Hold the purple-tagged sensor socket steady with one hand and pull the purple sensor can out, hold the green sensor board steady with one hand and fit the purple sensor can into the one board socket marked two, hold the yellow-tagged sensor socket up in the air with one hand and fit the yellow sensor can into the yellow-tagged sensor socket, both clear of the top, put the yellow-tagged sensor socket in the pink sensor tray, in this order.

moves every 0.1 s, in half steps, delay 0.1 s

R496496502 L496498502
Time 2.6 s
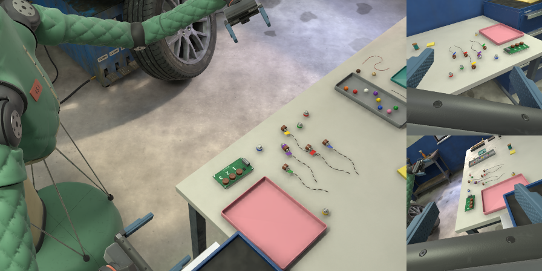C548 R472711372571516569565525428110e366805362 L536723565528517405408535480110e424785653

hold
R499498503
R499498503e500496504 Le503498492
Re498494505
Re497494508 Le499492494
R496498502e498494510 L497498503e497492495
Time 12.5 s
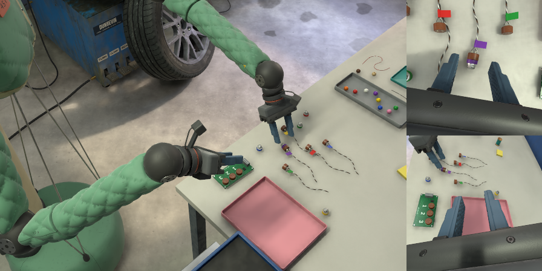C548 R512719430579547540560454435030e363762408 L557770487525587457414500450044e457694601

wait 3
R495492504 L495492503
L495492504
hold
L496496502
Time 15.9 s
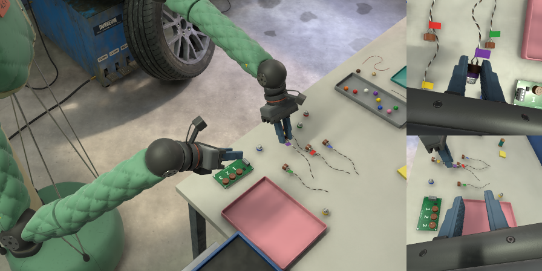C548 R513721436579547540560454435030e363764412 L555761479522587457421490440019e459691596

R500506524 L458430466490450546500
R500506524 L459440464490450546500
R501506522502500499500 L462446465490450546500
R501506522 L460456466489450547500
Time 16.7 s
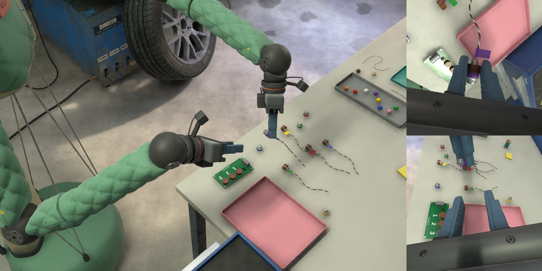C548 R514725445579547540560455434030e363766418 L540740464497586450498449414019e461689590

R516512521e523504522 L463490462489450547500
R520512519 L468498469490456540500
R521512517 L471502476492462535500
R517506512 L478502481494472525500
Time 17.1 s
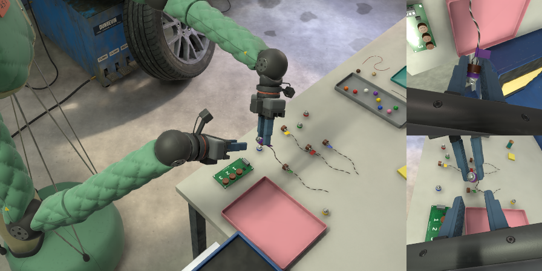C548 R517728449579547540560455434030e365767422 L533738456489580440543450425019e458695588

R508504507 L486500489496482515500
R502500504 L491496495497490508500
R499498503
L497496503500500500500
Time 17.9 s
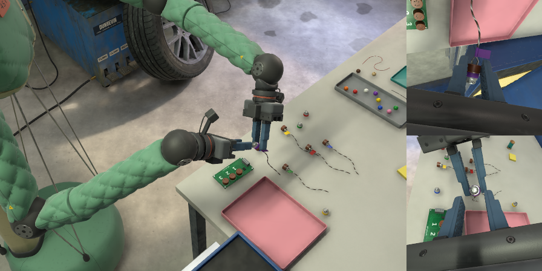C548 R520730450579547540560455434030e367767423 L530739453488576436560455435019e457698587

R525508515503494501500
R528512518
R523510516
R515508513e524500513
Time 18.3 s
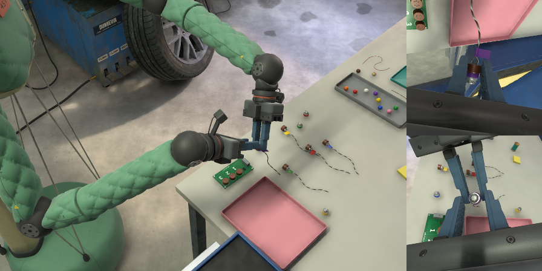C548 R526733453577547543563456436030e371766423 L530739453488576436560455435019e457698587

R506502508e518500510 L496496502
Re516498506
R498498501
R500496500500500500470
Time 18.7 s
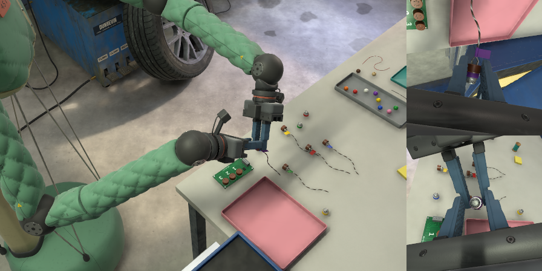C548 R528734455577547543563456436030e373766424 L530739453488576436560455435019e457698587

hold
hold
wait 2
R496496502
hold
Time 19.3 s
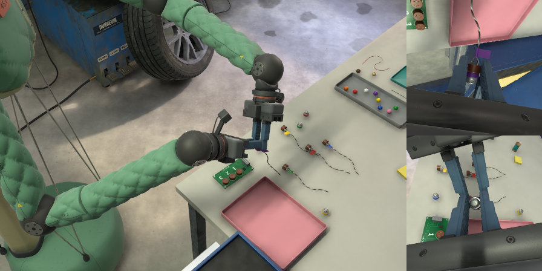C548 R528734454577547543563456436017e373766424 L530739453488576436561455435019e457698587

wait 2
R496494502
R494490501
R491484500
R487480500
R483476501
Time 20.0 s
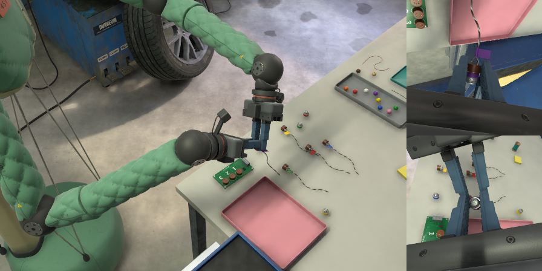C548 R527733454577547543563456436017e373766424 L530738453487576436560455435019e457698587

R479474498
R478478490
R478488486e497498493
R480494485e495498494
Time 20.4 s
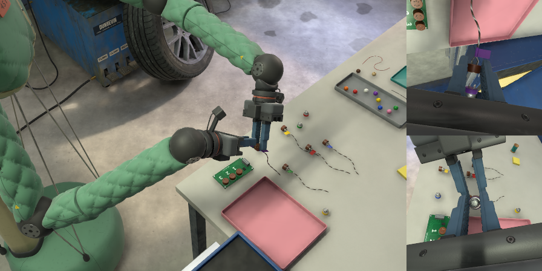C548 R524730453577547543563456436017e372766422 L530739453488576436560455435019e457698587

R483500486e495498494
R490500492e502498495
Re507498497
hold
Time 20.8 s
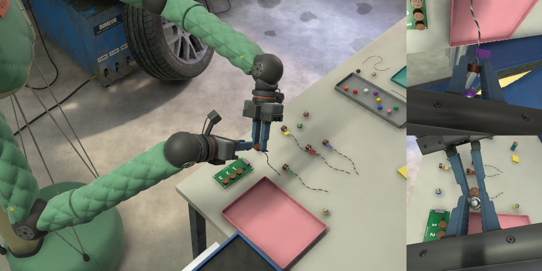C548 R521730450577547543563456436017e369766421 L530739453488576436560455435019e457698587

hold
R493494499 L501496506
R487492495 L507496510500504496500
R481490493501500502500 L515498519503512488500
R477490493500502504500 L521500528506522480500
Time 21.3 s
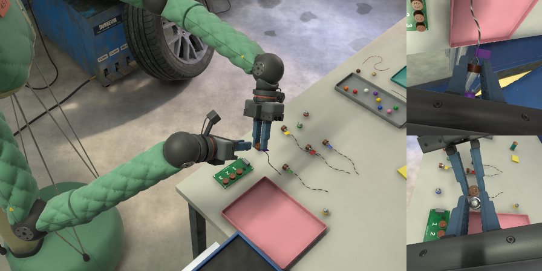C548 R521729449577547543563456436017e368766420 L531739454488576436559454434019e457698587

R476494496502506508500 L527502536508534470500
R478504499504510514500e506506517 L529506539510542460500
R482514504505512520500e513508527 L532512540512546455500
R486522509504514522500 L532516540512548455500
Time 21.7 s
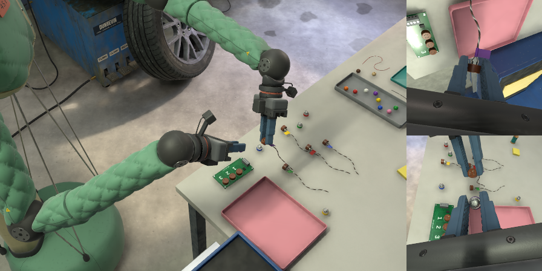C548 R516729448576551541563461433017e366766421 L537741460491582443533449421019e459693588

R488528512505516524500 L534520540513552452500
R487534510505518524500 L534524540513552452500
R487536510505518524500 L533524538511550453500
R487538510506516523500 L534530540511550453500
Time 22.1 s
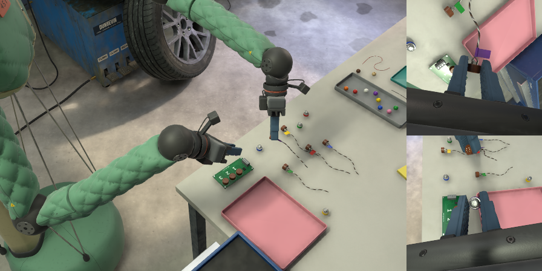C548 R514735450571561535560474425017e367768426 L544745468500588452486453413019e461689590

R487540510506516523500e518506534 L533536538511550453500
R487542510505516524500e517506536 L535538539513550452500
R488546512505516526500 L535544539513552452500
R488548512505516524500 L534546535512548455500
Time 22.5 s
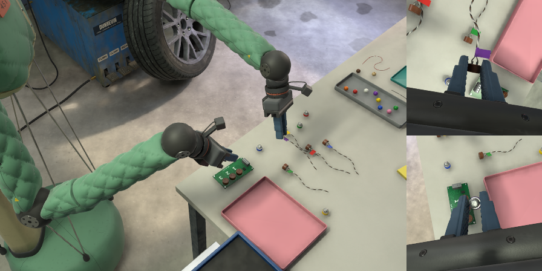C548 R512745452563572530554487417017e368769433 L552753476514590458443473423019e461688594

R486550513505516524500 L527552529508542461500
R485552511505516524500e509500505 L520554524507534468500
R487548510506516522500e509494476 L513558518505522478500
R488542508504512518500e508490459 L507556510503512488500
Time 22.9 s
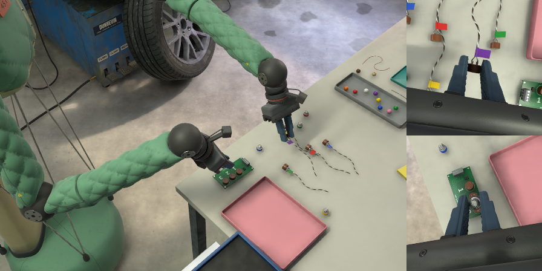C548 R510756454553581526545499411017e368770437 L558764482526587458417498444019e459691596

R492532506504508514500e510490460 L500552504502506495500
R493518503502506508500e511492471 L497540503
R495508504e510496484 L496526502
L497516503
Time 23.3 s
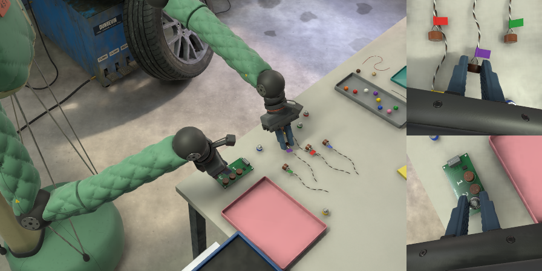C548 R508763455546585525539506408017e368768430 L559776483528586458414503449019e457696594

L496508502
L496502502499500498526
hold
L498498501500500500500
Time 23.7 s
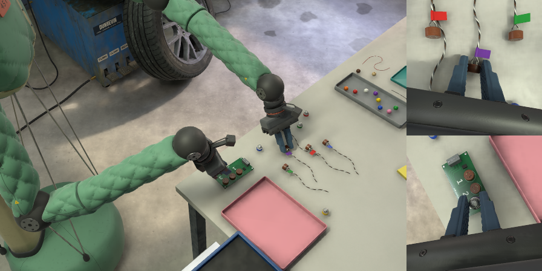C548 R508764455546586524538506408017e368768429 L559779483528586458414503449025e456698593

hold
hold
hold
hold
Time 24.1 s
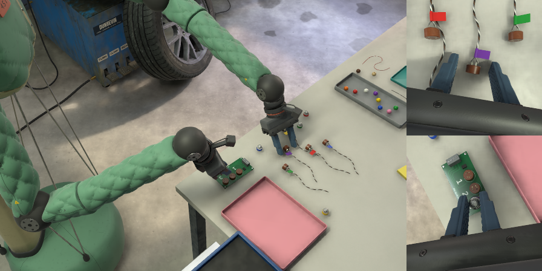C548 R508764455546585524538506408017e368768429 L560779483528586458414503449045e456698592

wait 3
L495490504
L493482508
L486468513500504500500
L479458512500510500506
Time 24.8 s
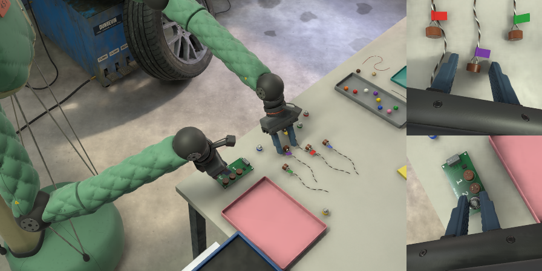C548 R508764455546585524538506408017e368768429 L559778484528586458414503449045e457697594

L473452508500522500500
L466454498500534500513
L459462488501546502500
L456468481499554503508
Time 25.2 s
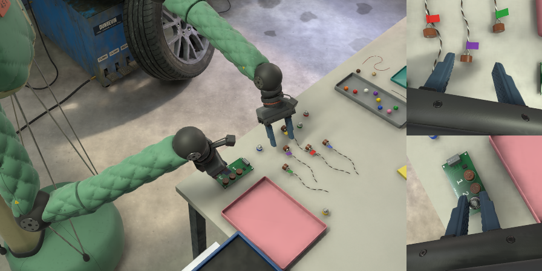C548 R508763455546585524538506408017e368768429 L554770485522586455408504462058e457694600

L454474477499558503500
L453480480501560502506
L453488480501560502500
L453492480501560502506
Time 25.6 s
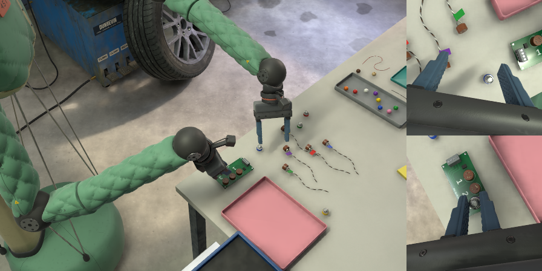C548 R508764455546585524538506408017e368768429 L545765480502587450400503501072e458693598

L451498481501560502500
L455504483501560502500
L454512482501560502500
L455516483501560502500
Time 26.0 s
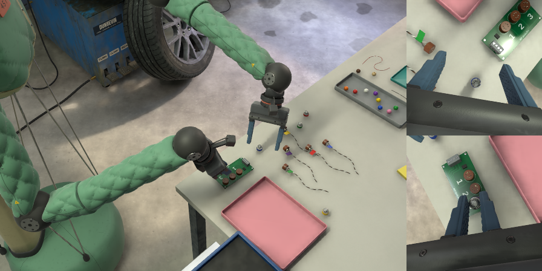C548 R508764455546585524538506408017e368768429 L537765476480587455409501542078e459693590

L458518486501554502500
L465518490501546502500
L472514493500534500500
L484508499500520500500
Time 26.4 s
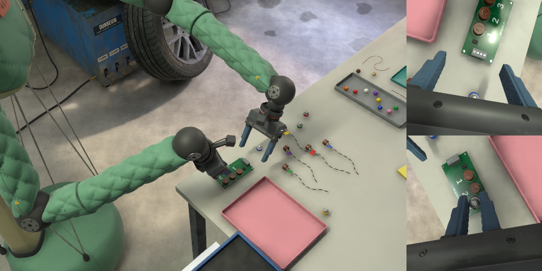C548 R508764455546585524538506408017e368768429 L529769472463586466432500574078e459693578

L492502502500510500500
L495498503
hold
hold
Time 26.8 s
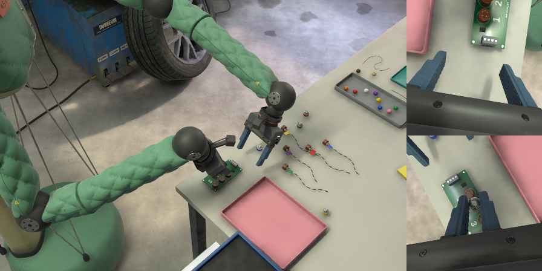C548 R508764455546585524538506408017e368768429 L527771472460586470440500580078e459693574

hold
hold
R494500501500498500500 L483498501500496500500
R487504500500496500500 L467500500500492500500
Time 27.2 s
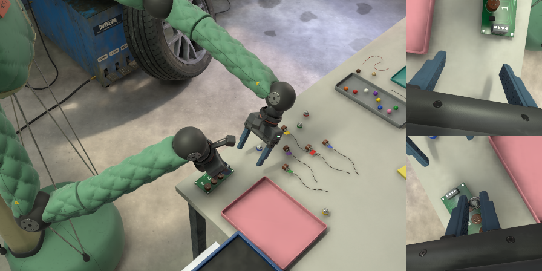C548 R508764455546585524538506408017e368768429 L527771472460586470440500580078e459693574

R481508498500492500500 L447502500500490500500
R476510496500490500500 L437500498500488500500
R475512494500488500500 L435506497500486500500
R476512496500490500500 L445512495500488500497
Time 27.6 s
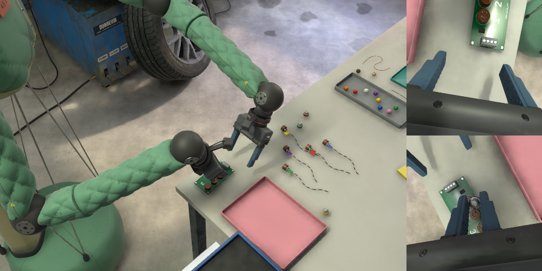C548 R505766454544586527543506410017e365768426 L517772471462587467434500575078e458696584

R480510496501492502500 L460520490
R485508496501494502500 L475526489500498500494
L484522490
L489518494
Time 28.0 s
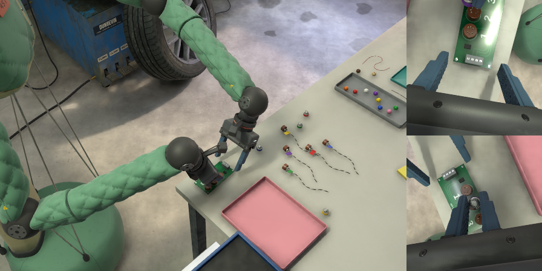C548 R501768453542586530548507413017e361767422 L509776469464587465430500572072e456700588

R497496503 L495508498
L494504501
L496498502
L496496502500500500460
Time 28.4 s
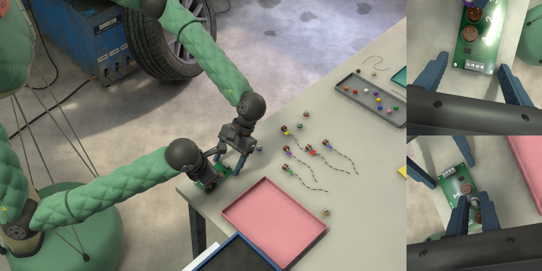C548 R501769453542586530549507413017e361767422 L508779468464587465430500572072e455702587

L498496501500500500460
L498496501500500500460
L497498503500500500460
L497496503500500500490
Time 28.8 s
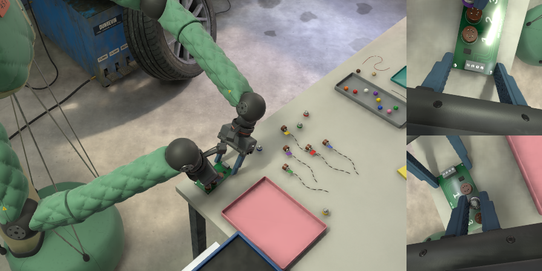C548 R501769453542586530549507413017e361767422 L508779468464587465430500572059e455702587

L497496503500500500490
L498496501500500500490
L503498501
L510498502
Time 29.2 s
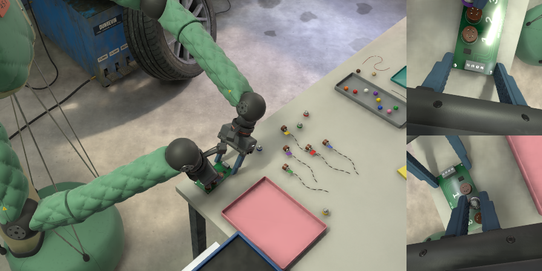C548 R501769453542586530549507413017e361767422 L508779468464587465430499572059e455702587

L515496504
L517496503
L515498504
L512498503
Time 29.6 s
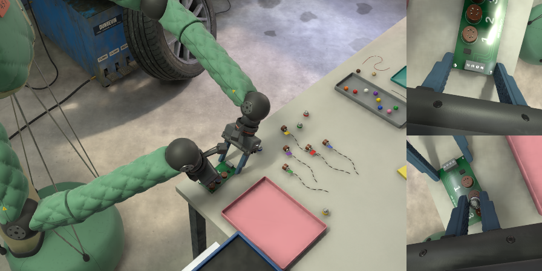C548 R501769453542586530549507413017e361767422 L511779468464587465430499572059e455701585

hold
hold
hold
R503498505
R509502509501498497500e518502511
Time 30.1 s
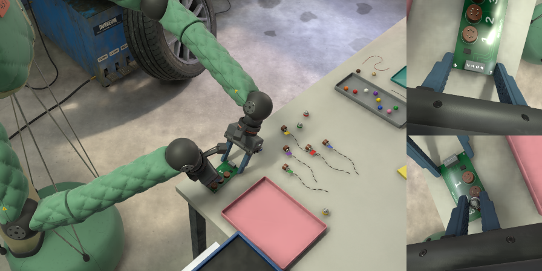C548 R501769453542586530549507413017e361767422 L513779469464587465430500572059e456701584

R515504513e522502514
R517506514e526500512
R514504511
R505504506
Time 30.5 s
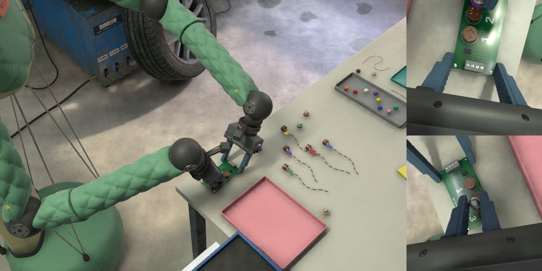C548 R504770455542585531549507413017e363768424 L513779469464587465430500572059e456701584

R499504503
R496504502
R496506502
R496508502
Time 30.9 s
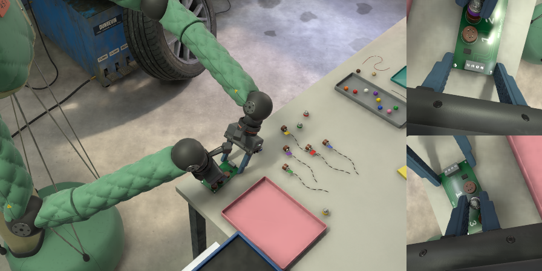C548 R505772455542585531549507413017e363768425 L513779469464587465430500572059e456701584

R496508502
R496508502
hold
hold
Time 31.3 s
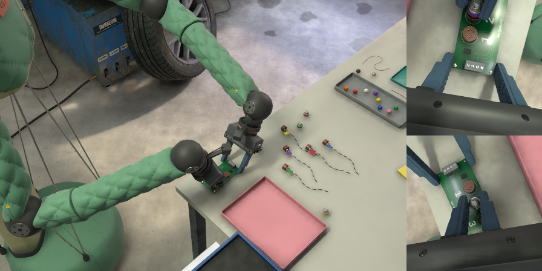C548 R505773455543585531550506413017e362768424 L513779469464587465430500572059e455701584

R497506503
hold
R497506503
R497510503501498502500
R497514503
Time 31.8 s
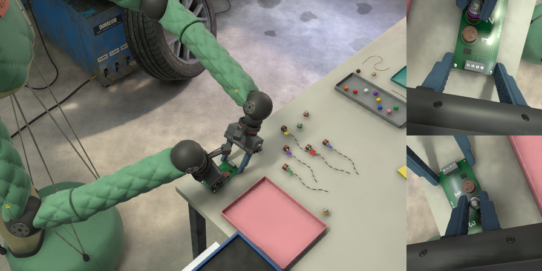C548 R505773455543585531550506413017e362768424 L513779469464587465430500572059e456701584

R497516503
R497518503
hold
R497510503
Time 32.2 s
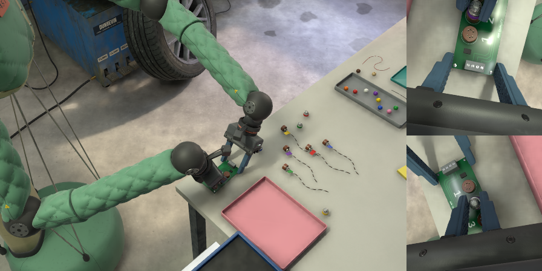C548 R505774455543585532550507414017e362768424 L513779469464587465430500572059e455701584

R496500502
R498492501e517500508
R498490501e517500508
hold
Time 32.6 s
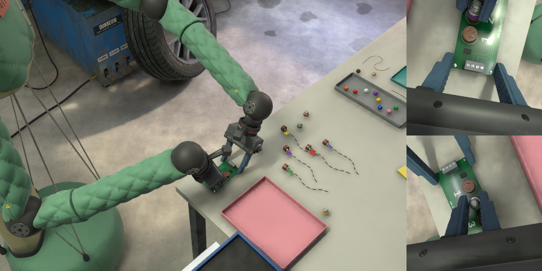C548 R505774455542585531550507414017e362768425 L513779469464586465430500572059e456701584

hold
hold
R496496502
R497498503500500500513 L497498503501500497513
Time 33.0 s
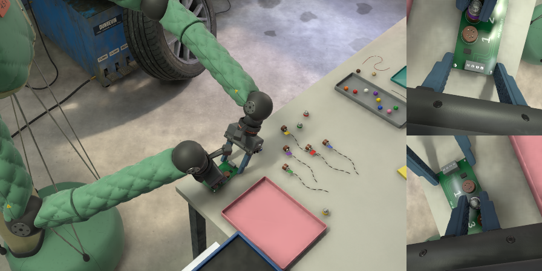C548 R505773455542585531550507414017e363768425 L513779468463586465430499572059e455701584

hold
R498498501
R498498501 L498496501
L498494501
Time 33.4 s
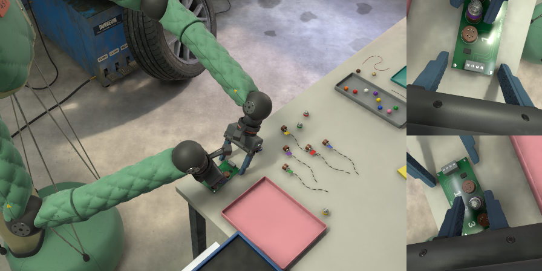C548 R505773455542585531550507414030e363768425 L513779469464587465430500572072e455701584

R494490501 L502488504
R491482495 L505480506
R491470489 L511468515500496500500
R495462485500498500500 L519458522500492500496
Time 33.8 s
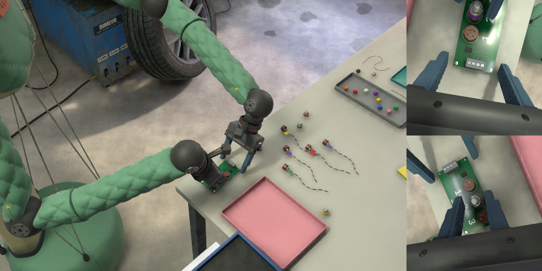C548 R504771455542585531550507414030e362768424 L514777469464587465430500572072e456700585

R510456480499494498500 L532450531500482500500
R531454472499490498503e559486475 L540448539500470500490
R557460465497488499500e584478472 L550456545498456501500
R578466464497484499500e600470469 L554462550498446501494e494500549
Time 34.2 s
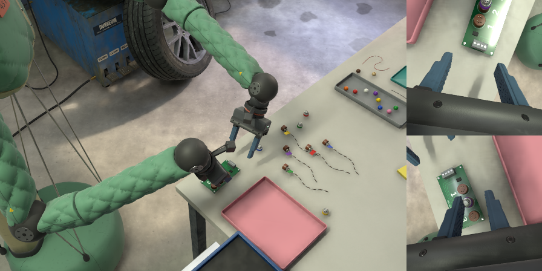C548 R508763449541585533554506416033e368766419 L521768476471587460419500559062e457696592

R589474463497482499500e607464469 L557470551500442500500
R593478459497480499500e607460470 L557476551499442498493
R595484458497480499500e607456475 L557482553499440498500
R595490458497480497500e603454479 L558490555500440500496
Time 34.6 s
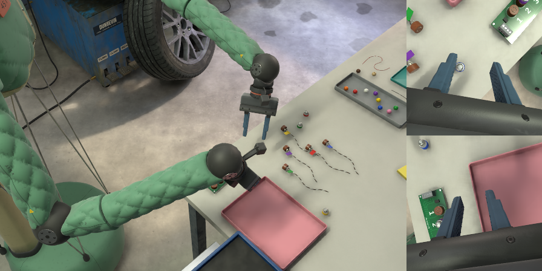C548 R527759441536586537565505424033e387759413 L533763486489587451402500522049e456695605

R592498460498482496503e599452485 L556498554500442500500
R595504458498482496500e601448489 L559506556499440498500
R594510461497482497500e600446493 L557514557499442498500
R594516461497482497500e603442499 L556520555500442500500
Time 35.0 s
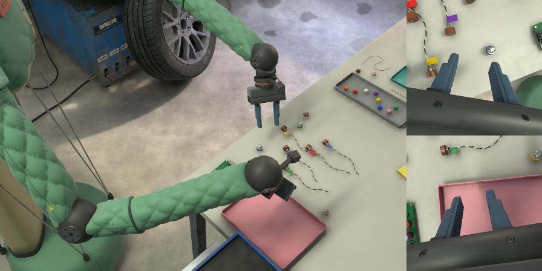C548 R547760433532586540575503434036e405750409 L546763497510587451402500480045e454694615

R592522462497482497500e602440506 L550522552500446500500
R588526462497482497500e600436511 L542520544501454497500
R579526466497484499500e596436513 L529516535501466497500
R564522473497486499500e586438515 L518508520500478500500
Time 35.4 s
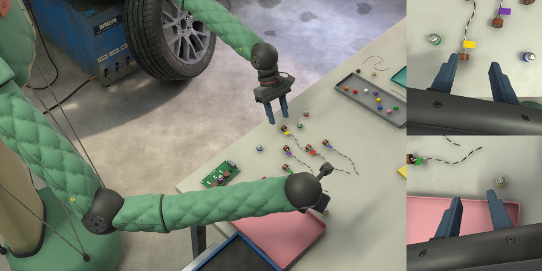C548 R567765425527586543583501444036e423739408 L556769507527587458415500447045e453694618

R542516481497490497500e565452516 L505502511500490500500
R525510488e547466516 L500496504
R509504496
L496496502
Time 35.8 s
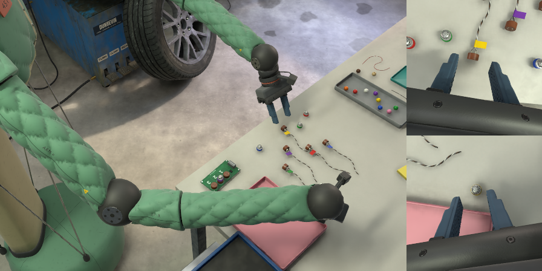C548 R576769421525586544586500449036e434731409 L558770509529587460419500441045e452695619

R498496501500500500500
hold
hold
R497498503
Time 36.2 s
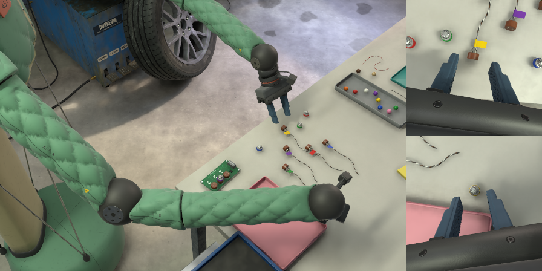C548 R576769421525586544586500449036e435730410 L558770509529587460419500441045e452695619

hold
hold
L497496499
hold
hold
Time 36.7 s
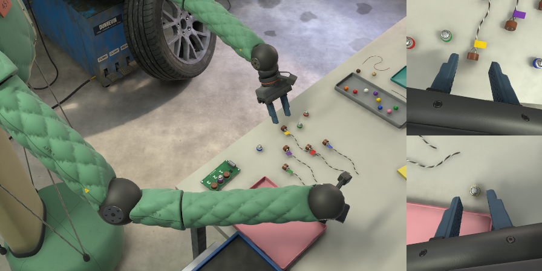C548 R576769421525586544586500449036e435730410 L558770509529587460419500441045e452695618

hold
R501506506 L500508500
R504516514500498500497 L504518494500500500497
R507526519 L507528490
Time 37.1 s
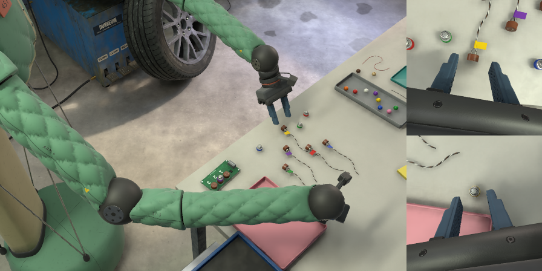C548 R576771421525586544586500450036e435730410 L558771508529587460419500441045e453695618

R508528518498498501500 L510530489
R507522515499498498497 L507526490500498500497
R503514512499500498500 L502518490
R500508509 L501508497499500498497
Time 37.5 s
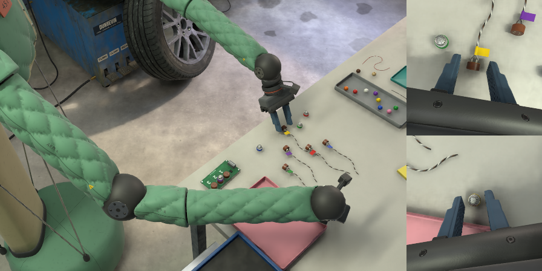C548 R578777424525586544587500451031e437730412 L561777506529587460419500441039e453698612

L499500498
L498496501
hold
R498498501500500500497 L498498501500500500497
